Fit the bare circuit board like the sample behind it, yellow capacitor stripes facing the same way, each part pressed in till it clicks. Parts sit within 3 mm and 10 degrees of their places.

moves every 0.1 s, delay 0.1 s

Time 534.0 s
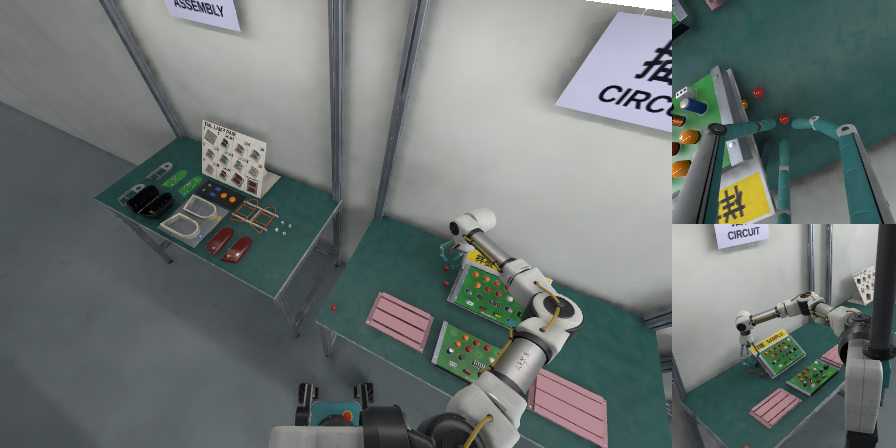C554 R620760389500600499496501600028t500479699i518510699m482510699e622662300

hold
hold
hold
hold
hold
hold
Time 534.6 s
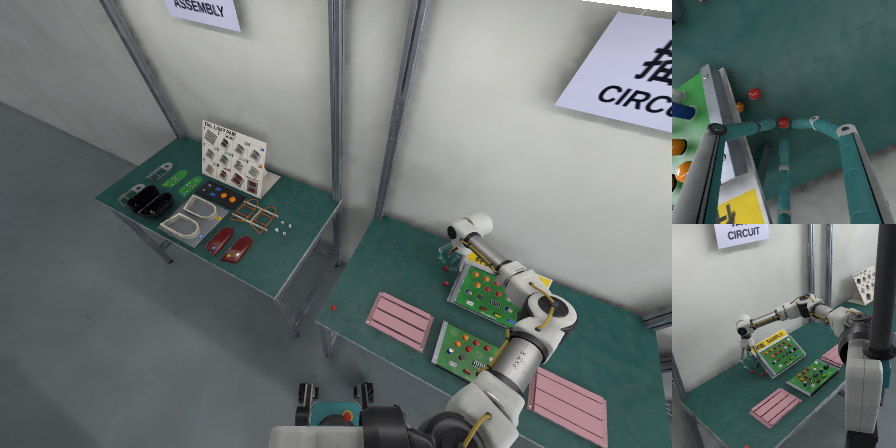C554 R620764389500600500496500600028t500479699i518510699m482510699e622664300

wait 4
R500506499
R500514500
R500519499
R500517499
R499512499
R499509499
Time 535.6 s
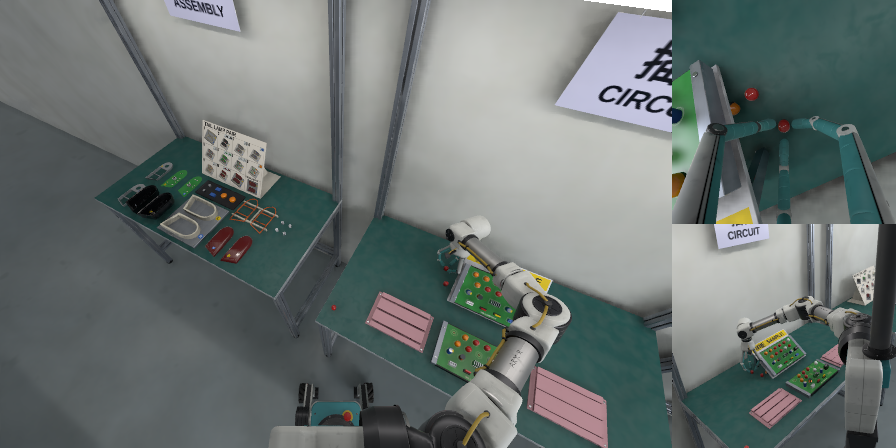C554 R621770389500600500496500600028t500479699i518510699m482510699e621666301

R499505499
R499502499
hold
hold
hold
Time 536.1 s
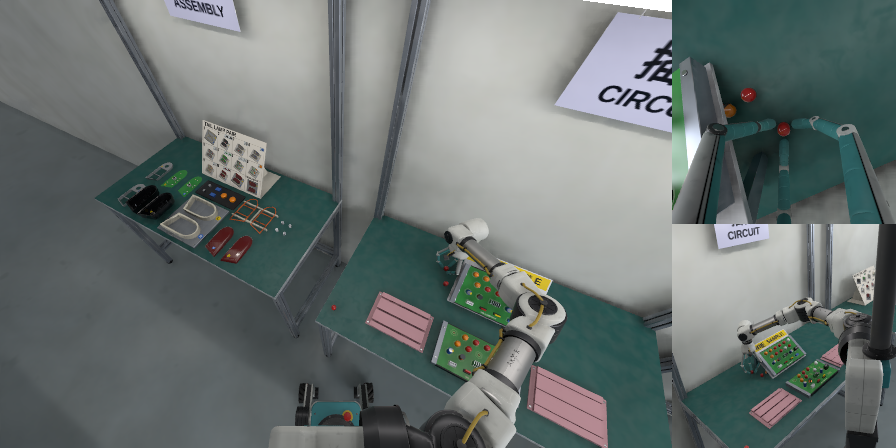C554 R621773389500600500496500600028t500479699i518510699m482510699e620668302

Rt500505500i497498500m504498500
hold
Rt500505500i497498500m504498500
Rt500505500i497498500m504498500
Rt500505500i497498500m504498500
Rt500501500i496498500m504497500
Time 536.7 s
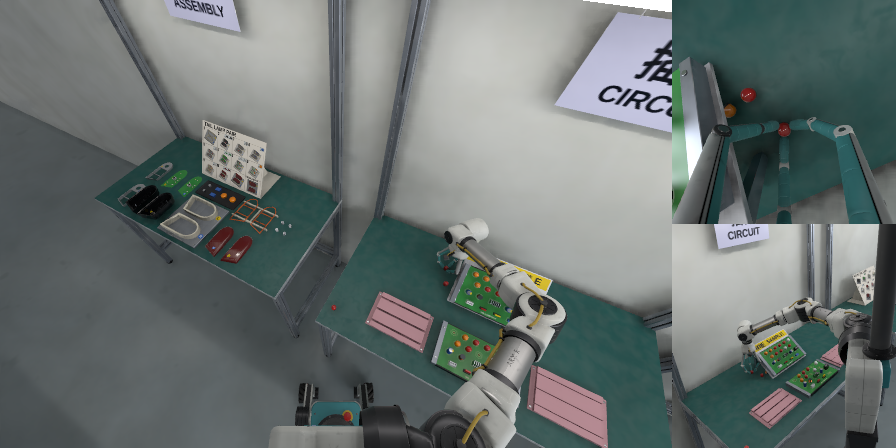C554 R621773389500600500496500600018t500486700i514508699m487508700e620668302

Rt500506498i492496497m508495497
Rt500519492i476487489m524486488
Rt500531486i463479480m537479479
Rt500533484i461477477m540477476
Rt500531486
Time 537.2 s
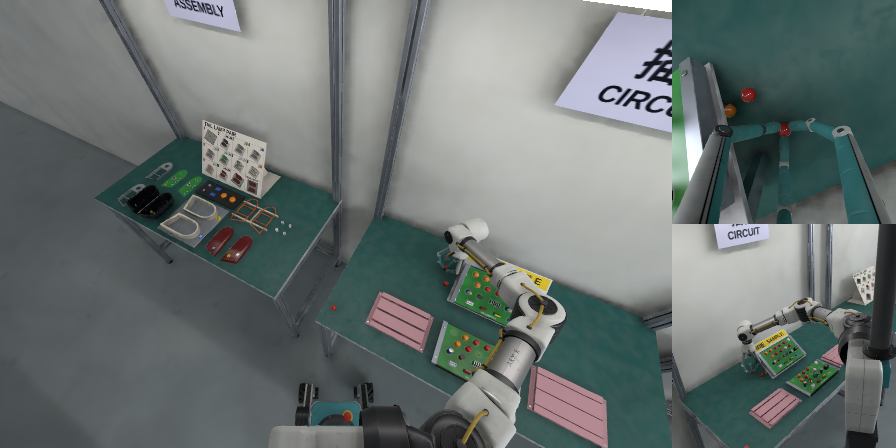C554 R621773389500600500496500600013t500488698i512507699m489507699e620668302

Ri461476477
Rt500529487
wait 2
R493491495
R487484491
R477473485e513485486
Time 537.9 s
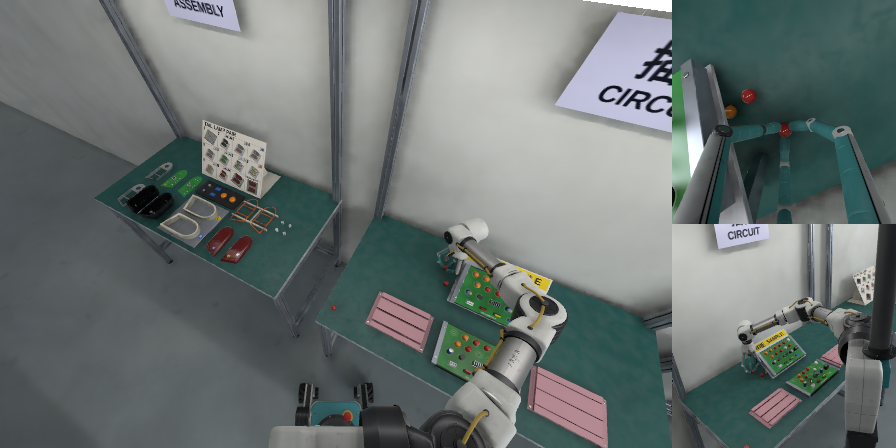C554 R620772388500600500496500600012t500489698i512508699m489507699e620668301

R472465480e515481484
R476460472500503500500
R485458463500506500500
R499464453501508500500
R510471446501509500500
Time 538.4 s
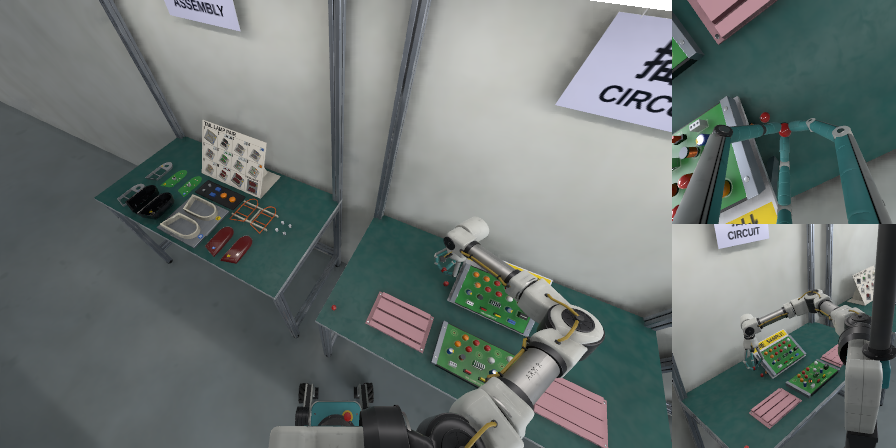C554 R611757377501600501501499600012t500489698i512508699m489507699e629660291

R519479443501510500500
R522485441500510500500
R524489441500510500500
R525491441500510500500
R526493441501510500500
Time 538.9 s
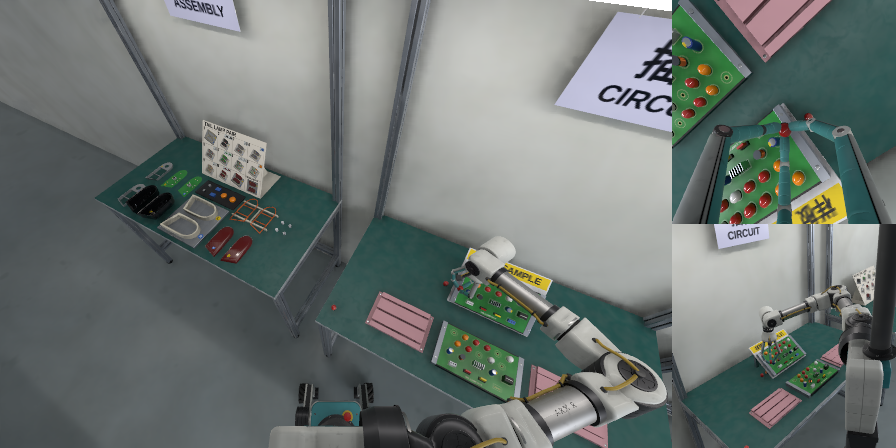C554 R620749353501600503516497599012t500489698i512508699m489507699e640657266

R526496441501510500500
R527498442501509500500
R527500442500509499500e501500440
R528503443500510500500
R527506443501510500500e494502441
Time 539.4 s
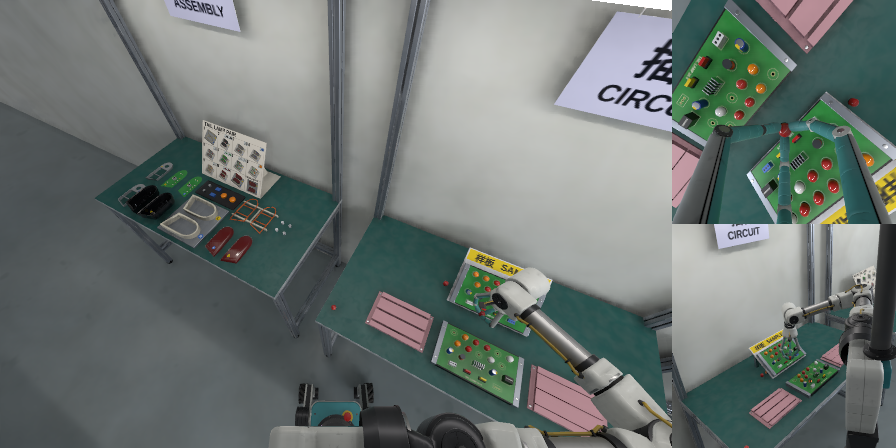C554 R632748328502600504530495595012t500489698i512508699m489507699e643656238

R527509445501510500500e492501443
R525513448501509500500t500528488m540476476e490501449
R521518456501508500500
R517522466500507500500
R511523479500505499500
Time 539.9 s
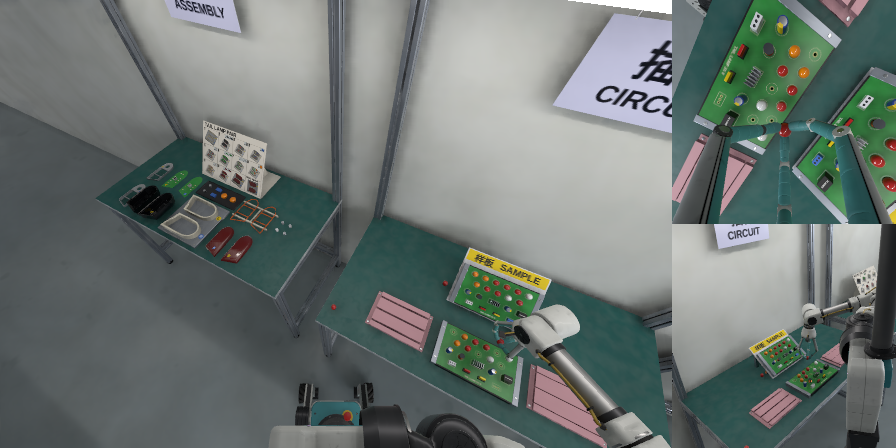C554 R644755307503600506543494590012t500489698i512507699m489507699e640658215

R505520488500504499500
R501513495
hold
hold
hold
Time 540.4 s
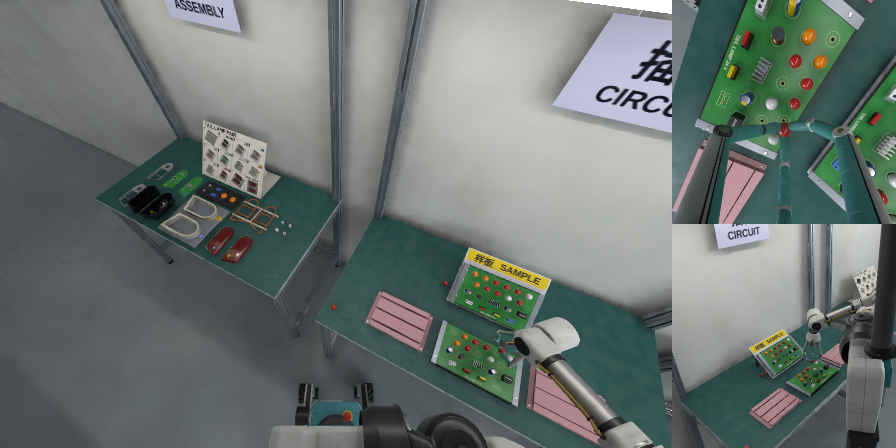C554 R646762302504600506547493588012t500489698i512507699m489507699e639657212

Ri460476476
hold
hold
hold
hold
R499499501
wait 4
R499506499
R499513500
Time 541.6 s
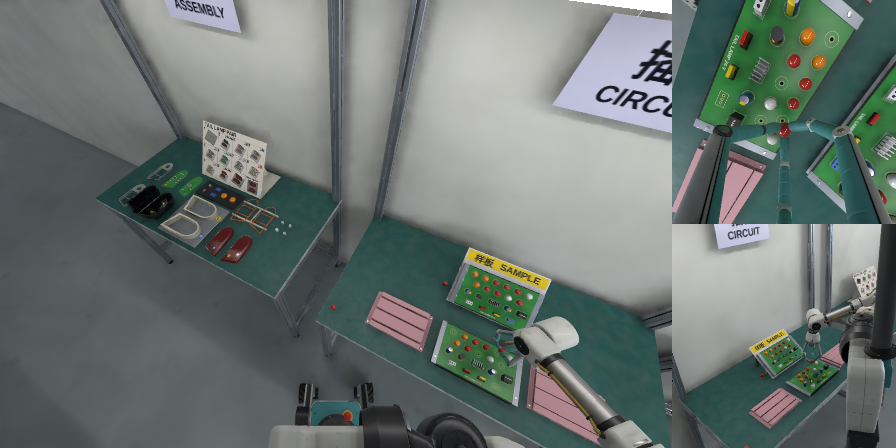C554 R646762303504600506547493588012t500489698i512507698m489507699e639657212

R500517499
R500515500e502504506
R499511499t500527489i460475476m540476475
R499507500501500500500
R499504500
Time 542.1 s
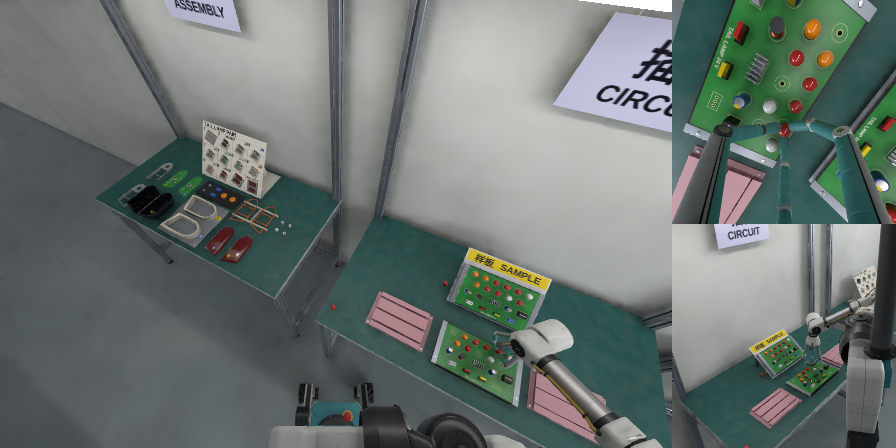C554 R646768302504600506547493588012t500489698i512507698m489507699e640657214

R499503499
hold
R499503499
hold
hold
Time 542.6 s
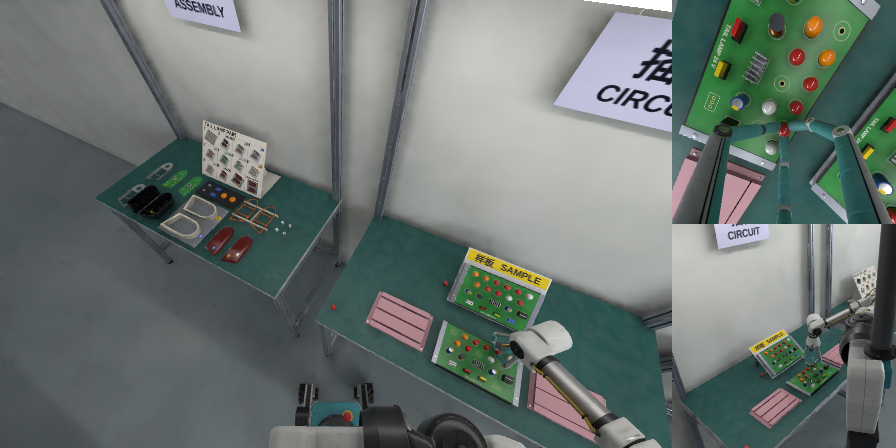C554 R647769303504600506547493588012t500488698i512506698m490507698e640657214

hold
hold
hold
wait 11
R498497500
R499495500500500501500
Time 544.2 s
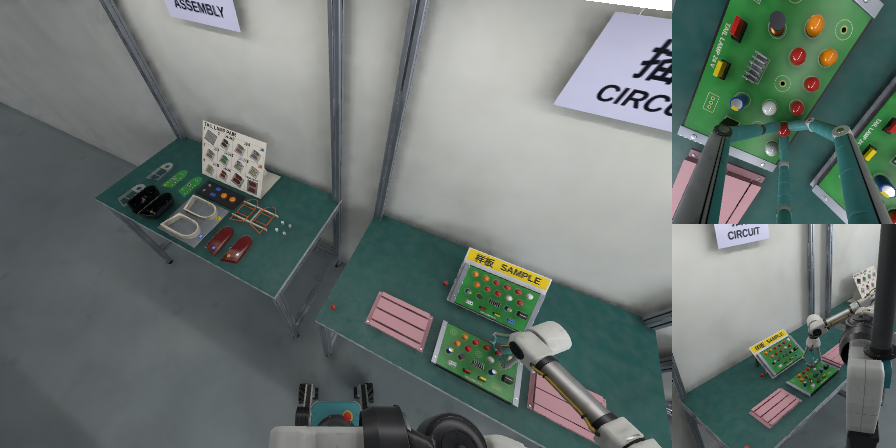C554 R646770302504600506547493588012t500488698i512506698m489506698e640657215

R501496500499500507500
R503498500498500514500
R505500500498500519500
R505500500498500521500
R505501500498500521500
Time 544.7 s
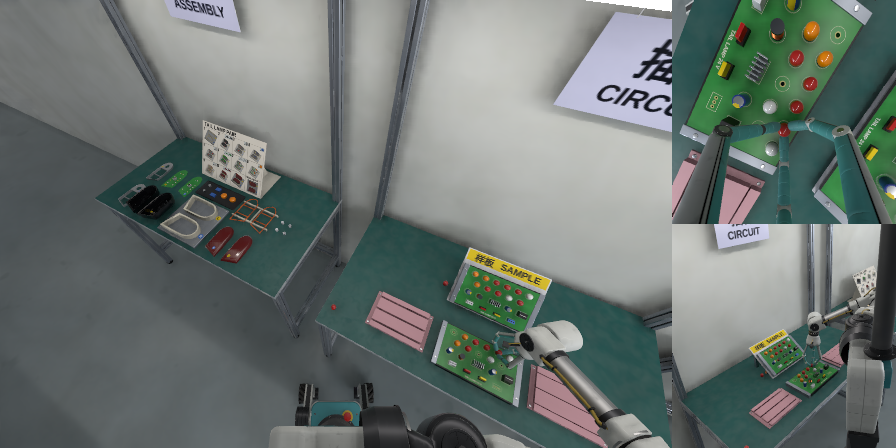C554 R647769302490599505547501588012t500488698i512506698m489506698e640657216

R504501501498500520500
R502501501499500514500t500529488i459477475m538477477
R499501501
R498501500i458479476m537478479
hold
